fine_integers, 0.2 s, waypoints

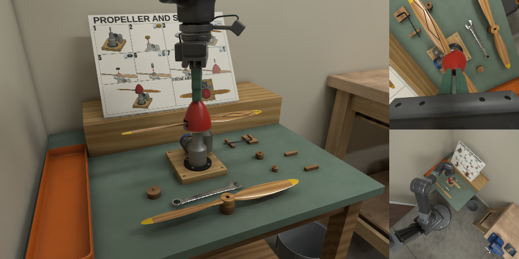R 584 194 204, 0 0 -100, -90 43 0, 7. Base. Camera 17 411 396, 85 -32 -42, -35 -94 -1
58447,19361,20361,16699,-26555,17,707,0,0,0

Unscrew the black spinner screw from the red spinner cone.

58466,19357,20380,18108,-25704,-12,1807,8,4,2
